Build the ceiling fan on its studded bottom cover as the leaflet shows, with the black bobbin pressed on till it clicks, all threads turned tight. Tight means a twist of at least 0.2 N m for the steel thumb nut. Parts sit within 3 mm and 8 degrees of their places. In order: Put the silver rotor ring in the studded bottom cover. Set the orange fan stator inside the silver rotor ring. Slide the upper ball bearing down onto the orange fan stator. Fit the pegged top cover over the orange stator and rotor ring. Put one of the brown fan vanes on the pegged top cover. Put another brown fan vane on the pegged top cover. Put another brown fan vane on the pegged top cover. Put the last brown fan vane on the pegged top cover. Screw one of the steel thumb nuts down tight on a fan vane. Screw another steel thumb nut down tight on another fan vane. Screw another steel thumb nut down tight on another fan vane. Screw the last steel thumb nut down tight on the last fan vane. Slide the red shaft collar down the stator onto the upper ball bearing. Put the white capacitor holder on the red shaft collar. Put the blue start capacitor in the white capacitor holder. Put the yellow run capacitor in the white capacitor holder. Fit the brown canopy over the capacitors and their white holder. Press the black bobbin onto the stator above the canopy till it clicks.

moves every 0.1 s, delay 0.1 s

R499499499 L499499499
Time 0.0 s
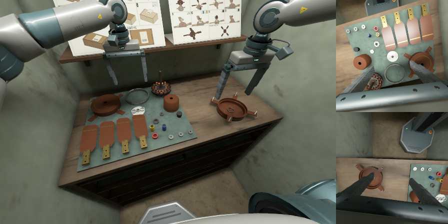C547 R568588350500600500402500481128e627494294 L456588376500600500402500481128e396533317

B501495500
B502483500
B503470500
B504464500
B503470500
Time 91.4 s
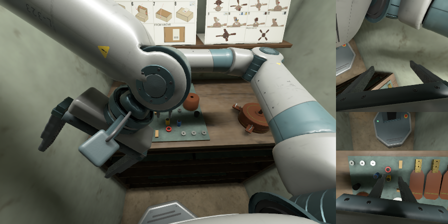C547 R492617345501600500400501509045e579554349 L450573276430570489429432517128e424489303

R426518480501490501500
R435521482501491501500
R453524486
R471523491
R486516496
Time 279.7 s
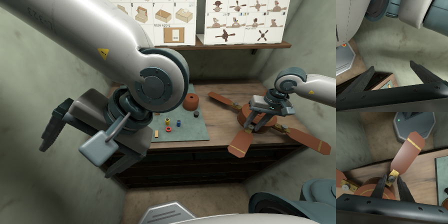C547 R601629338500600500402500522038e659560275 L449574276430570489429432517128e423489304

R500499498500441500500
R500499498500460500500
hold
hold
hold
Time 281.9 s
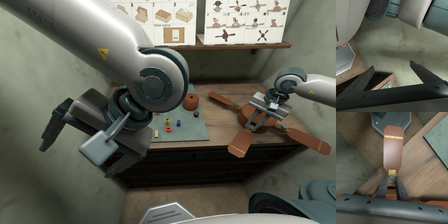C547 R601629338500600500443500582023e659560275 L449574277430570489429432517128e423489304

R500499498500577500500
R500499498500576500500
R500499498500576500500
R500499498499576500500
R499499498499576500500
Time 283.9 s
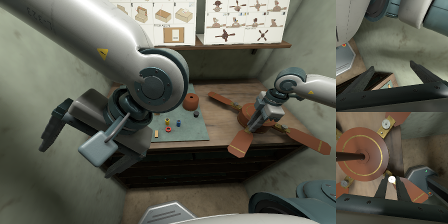C547 R601629338500600500472500404038e659561275 L449574276430570489429432517128e423489303

hold
R500499499500489500500
R499499499500466500500
R499499499500444500500
R499499499500431500500
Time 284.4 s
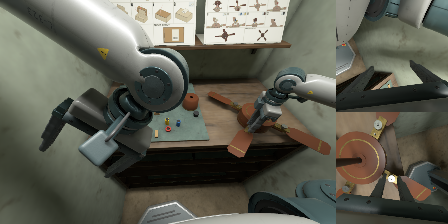C547 R601629338500600500470500405038e659561275 L449574276430570489429432517128e423489303

R499499499500426500500
R499498499500425500500
R499498499500424500500
R499498499500424500500
R499499499500424500500
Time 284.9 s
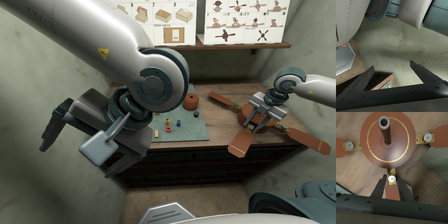C547 R601629338500600500562500421038e659561275 L449574276430570489429432517128e423489304

R500499499500424500500e500496500 Le500501501
R500499499500423500500
R500498499500422501500
R499498498500419500500
R499499498500421500500
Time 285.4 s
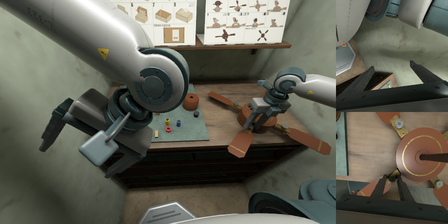C547 R601629338500600500599500511038e659560276 L449574276430570489429432517128e423489303

R499499498500423500500
R499499499500423500500
R499498499500424500500
R499498499500424500500
R499498499500424500500
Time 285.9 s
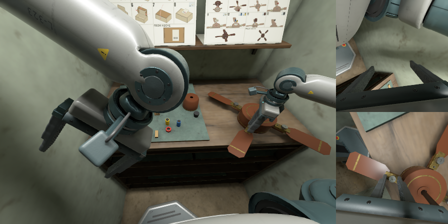C547 R601629338500600500539500592038e659560275 L449574276430570489429432517128e423489303

R500499499500424500500
R500499499500424500500
R500499499500424500500
R499499499500423500500
R499498499500423500500
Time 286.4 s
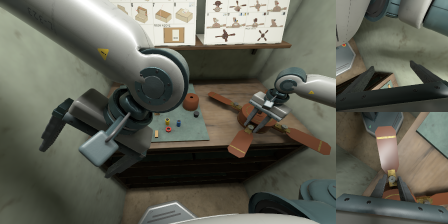C547 R602629338500600500441500581038e659560275 L449574276430570489429432517128e423489304

R499498499500423500500
R499498499500424500500
R499499498500428500500
R499499498500436500500
R499499499500451500500
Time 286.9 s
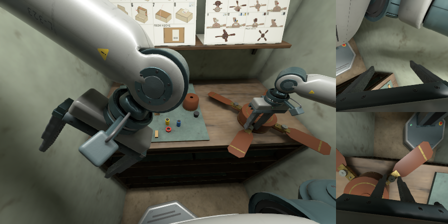C547 R601629338500600500400500491038e659560275 L449574276430570489429432517128e423489304

R499499499500470500500
hold
hold
hold
hold
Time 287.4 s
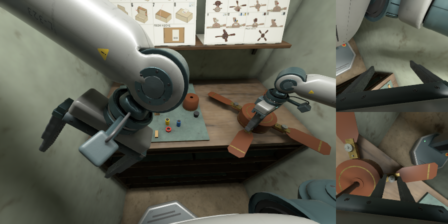C547 R601629338499600500414499450038e659560275 L449574276430570489429432517128e423489303

R499498499500500500462
hold
R499499498500500500500
hold
R499499498500504500500
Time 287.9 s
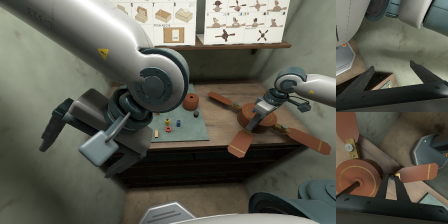C547 R601629338500600500414500449024e659560275 L449574276430570489429432517128e423489303

R499499498500523500500
R499499498500545500500
R499499498500563500500
R499499498500572500500
R499499499500575500500
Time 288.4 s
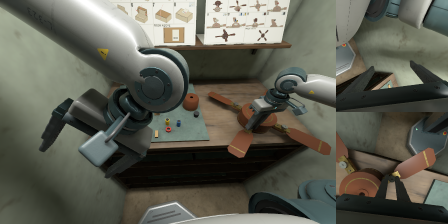C547 R601629338500600500400500493024e659560275 L449574276430570489429432517128e423489303

R499499499500576500500
R499499499500576500500
R499499498500576499500
R499499498500576500500
R499499498500577500500
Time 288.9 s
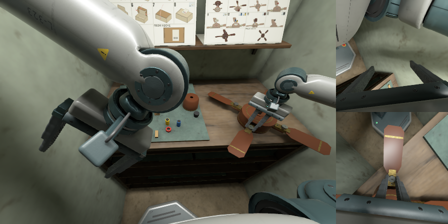C547 R601629338500600500443499582024e659560275 L449574276430570489429432517128e423489303

R499499498499577500500
R499499498499577500500
R499499498499576500500
R499499498499576500500
R499499498500576500500
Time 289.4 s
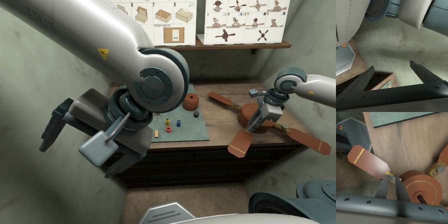C547 R601629338500600500541500591024e659560275 L449574276430570489429432517128e423489303

R499499498500576500500
R499499498500576500500
R499499497500576500500
R499499497500576500500
R499499497500577500500
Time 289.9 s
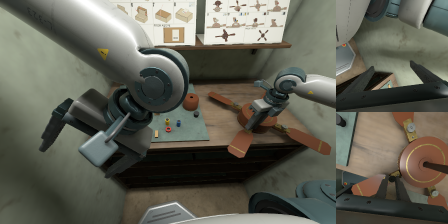C547 R601629338500600500599500511024e659561275 L449574276430570489429432517128e423489303

R499499497500577500500
R499499497500576501500
R499499497500576501500
R499499498500576501500
R498499498500576500500e500498501 Le500501501
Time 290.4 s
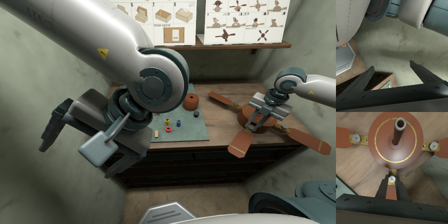C547 R602629338500600500560500420024e659561275 L449574276430570489429432517128e423489303

R498499498500575500500
R498499498500570500500
R498499498500562500514
R498499498500541500500
R499499498500522500500
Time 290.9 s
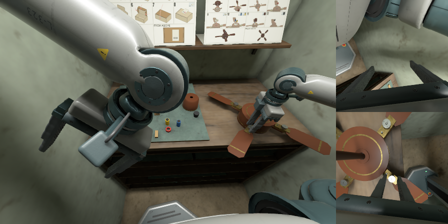C547 R601629338500600500472500404038e659560275 L449574276430570489429432517128e423489303

hold
R500499499500499500500
R500499499500478500500
R499498499500455500500
R499498499500436500500
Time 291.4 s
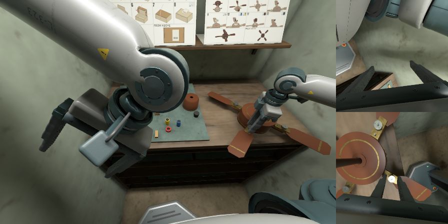C547 R601629338500600500470500405038e659560275 L449574276430570489429432517128e423489303

R499498499500427500500
R499499499500425500500
R500499499500424500500
R500499499500424500500
R500498499500424500500
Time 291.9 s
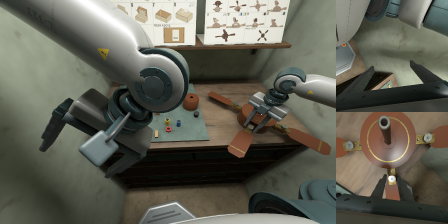C547 R601629338500600500554500416038e659560275 L449574276430570489429432517128e423489303

R499498499500424500500
R499498499500424500500
R499499499500424500500
R499499499500424500500
R499499499500423501500
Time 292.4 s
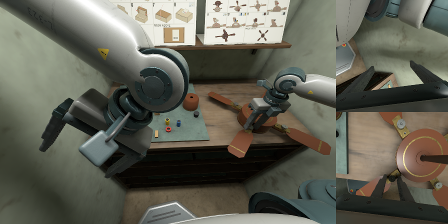C547 R601629338500600500599500513038e659560275 L449574276430570489429432517128e423489303

R499498499500423501500
R499498499500424500500
R499499498500424500500
R499499498500424500500
R499499499500424500500
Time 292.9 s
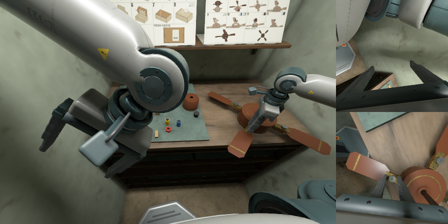C547 R601629338500600500539500592038e659560275 L449574276430570489429432517128e423489303

R500498499500424500500
R500498499500424500500
R500499499500424500500
R499499499500423500500
R499499499500423500500
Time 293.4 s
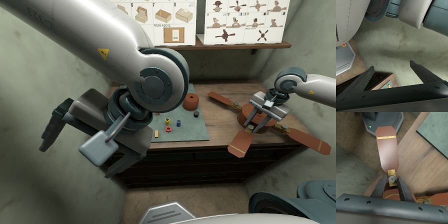C547 R602629338500600500441500581038e659560275 L449574276430570489429432517128e423489303

R499499499500423500500
R499499499500424500500
R499498499500425500500
R499498499500432500500
R499498499500442500500
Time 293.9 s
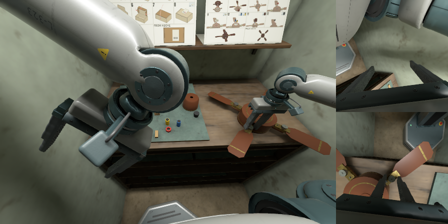C547 R601629338500600500400500491038e659560275 L449574276430570489429432517128e423489303

R499499498500461500500
hold
hold
hold
R500499499500499500500
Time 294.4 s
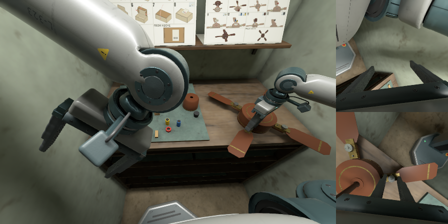C547 R601629338500600500414500450038e659561275 L449574276430570489429432517128e423489303

hold
hold
hold
R499498499501500500462
hold
hold
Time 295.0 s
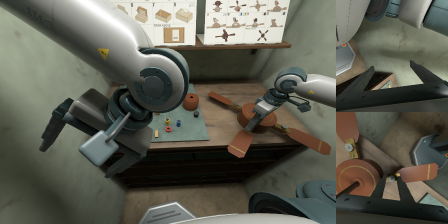C547 R601629338500600500414499449032e659560275 L449574276430570489429432517128e423489303

hold
R499499498500513500500
R499499498500535500500
R499499499500556500500
R499499499500569500500
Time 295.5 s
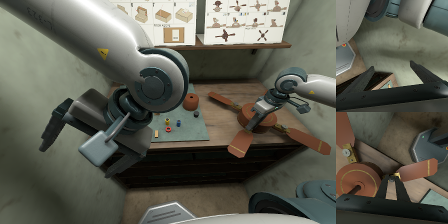C547 R602629338500600500406500466024e659560275 L449574276430570489429432517128e423489303

R499499499500573500500
R499499499500575500500
R499499499500576500500
R499499499500576500500
R499499499500576500500
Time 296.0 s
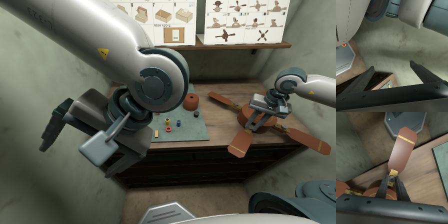C547 R601629338500600500420500561024e659560275 L449574276430570489429432517128e423489303

R499499498500576500500
R499499498500577500500
R499499498500577500500
R499499498500577500500
R499499498500576500500
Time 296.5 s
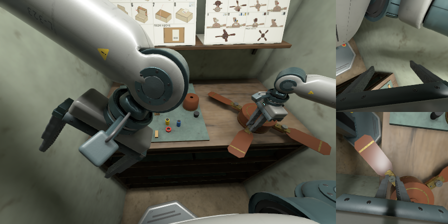C547 R601629338500600500512500599024e659561275 L449574276430570489429432517128e423489303

R499499498500576500500
R499499498500576500500
R499499498500576500500
R499499498500576500500
R499499497500577500500
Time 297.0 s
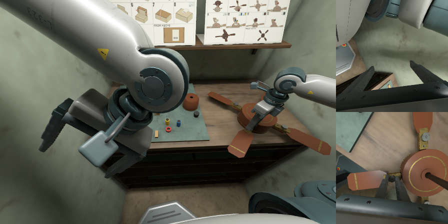C547 R601629338500600500591500541024e659561275 L449574276430570489429432517128e423489303

R499499497500577500500
R499499497500577500500
R499499497500576500500
R499499497500576500500
R499499497500576500500
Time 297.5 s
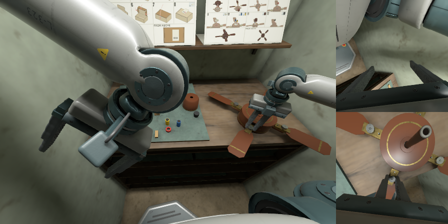C547 R602629338500600500582500442024e659561275 L449574276430570489429432517128e423489303

R498499498500576500500
R498499498500576500500
R498499498500572500500
R498499498500565500500
R498499498500550500514
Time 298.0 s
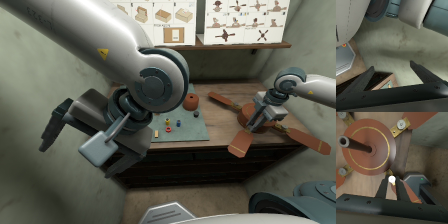C547 R601629338500600500494500400024e659561275 L449574276430570489429432517128e423489303

R498499498500530500500
hold
hold
R500499499500489500500
R500499499500466500500
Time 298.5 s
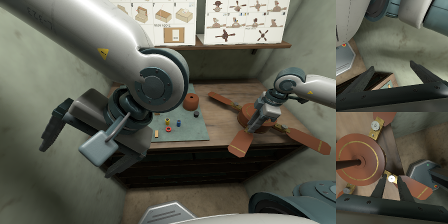C547 R601629338500600500460500408038e659562275 L449574276430570489429432517128e423489303

R500499499500445500500
R499498499500431500500
R499498499500426500500
R499498499500424500500
R499499499500424500500
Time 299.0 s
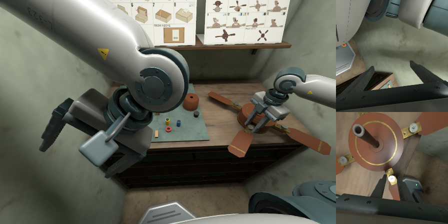C547 R601629338500600499535499406038e659562275 L449574276430570489429432517128e423489303

R499499499500424501500
R499499499500424501500
R500498499500424501500
R500498499501424500500
R499498499501424500500
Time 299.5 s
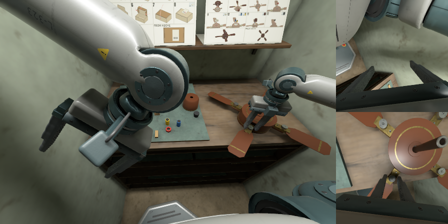C547 R601629338500600499598500482038e659562275 L449574276430570489429432517128e423489303

R499499498501424500500e500497501
R499499499500424500500
R499499499500424500500
R499499499500424500500
R499499499500423500500
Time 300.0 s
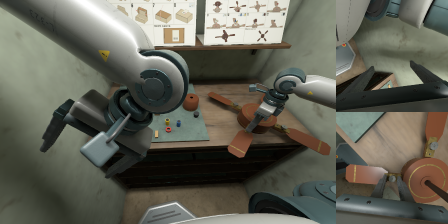C547 R601630338500600500566500575038e659561275 L449574276430570489429432517128e423489304

R500498498500423500500
R500498499500424500500
R500498499500424500500
R499499499500424500500
R499499499500424500500
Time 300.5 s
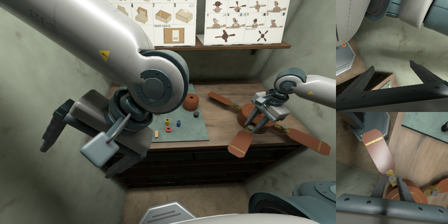C547 R602629338500600500469500595038e659561275 L449574276430570489429432517128e423489304

R499499499500424500500
R499499499500424500500
R499499498500424500500
R499498498500423500500
R499498498500428500500
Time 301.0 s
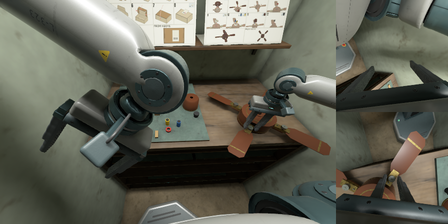C547 R601630338500600500402500522038e659561275 L449574276430570489429432517128e423489304

R500498499500435500500
R499499499500451500500
R499499499500470500500
R499499499
hold
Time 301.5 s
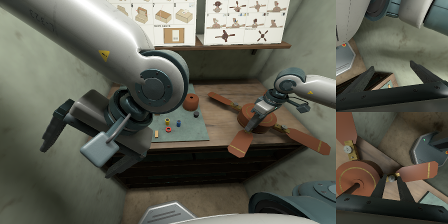C547 R601629338500600499413499451038e659562275 L449574276430570489429432517128e423489304

hold
hold
R499499499501500500462
hold
hold
hold
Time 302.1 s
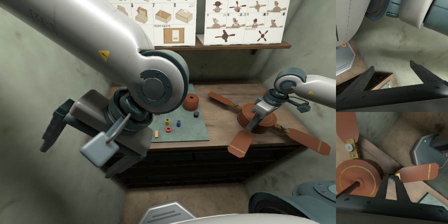C547 R601629338500600500414500450023e659561275 L449574276430570489429432517128e423489304

R499499498500503500500
R499499498500522500500
R499499498500543500500
R499499498500561500500
R499499498500569500500
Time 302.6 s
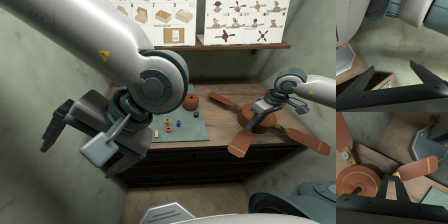C547 R601629338500600500404500473023e659561275 L449574276430570489429432517128e423489304

R499499498500572500500
R499499498500572500500
R499499498500572500500
R499499498500572500500
R499499498499573500500
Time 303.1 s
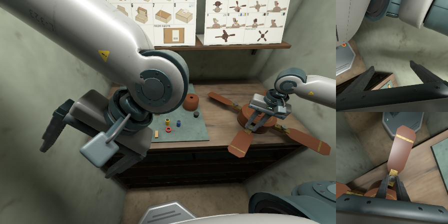C547 R601630338500600501423499564023e659561275 L449574276430570489429432517128e423489304

R499499498499573500500
R499499498499573500500
R499499498500573500500
R499499498500573500500
R499499498500572500500
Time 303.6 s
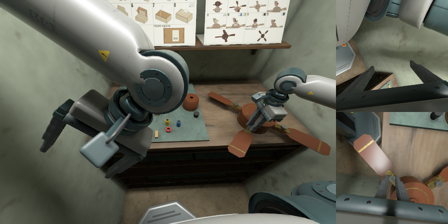C547 R601630338500600500511500599023e659562275 L449574276430570489429432517128e423489304

R499499498500572500500
R499499498500571500500
R499499498500565500500
R499499498500558500500
R499499498500550500500
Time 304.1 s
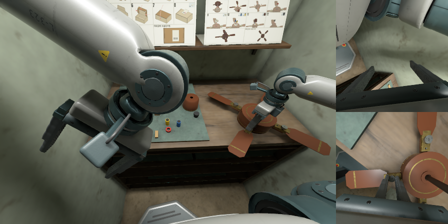C547 R601630338500600500587500549023e659562275 L449574276430570489429432517128e423489304

R499499498500544500500
R499499498500540500500
R499499498500539500500
R499499498500538500500
R499499498500539500500
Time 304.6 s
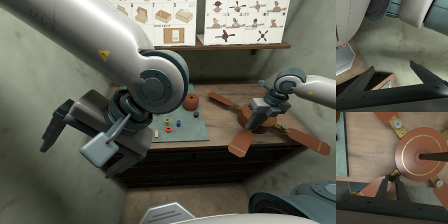C547 R601630338500600500600500492023e659562275 L449574276430570489429432517128e423489304

R499499498500538500500
R499499498500538500500
R499499498500538500500
R499499498500539500500
R499499498500539500500
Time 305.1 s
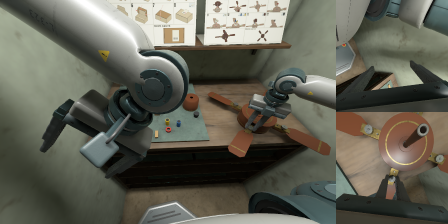C547 R601630338500600500582500443023e659562275 L449574276430570489429432517128e423489304

R499499498499539500500
R499499498499538500500
R499499498500537500500
R499499499500493500500
hold
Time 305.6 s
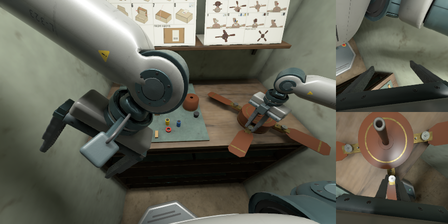C547 R601630338500600500549500413023e659562275 L449574276430570489429432517128e423489304

hold
hold
hold
R500499499500510500500
R500499499500522500500
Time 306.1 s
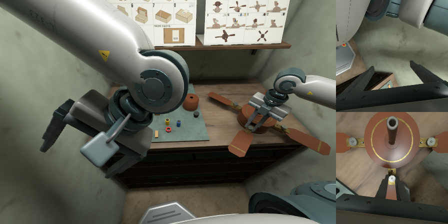C547 R601630338500600500561500421023e659562275 L449574276430570489429432517128e423489304

R500499499500529500500
R500499499500529500500
R500499499500521499500
hold
hold
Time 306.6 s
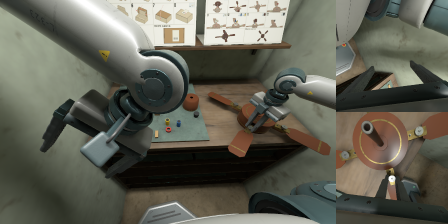C547 R602630338500600500534500406023e659562275 L450574276430570489429432517128e423489304

hold
hold
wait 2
R499499499501501500515
hold
hold
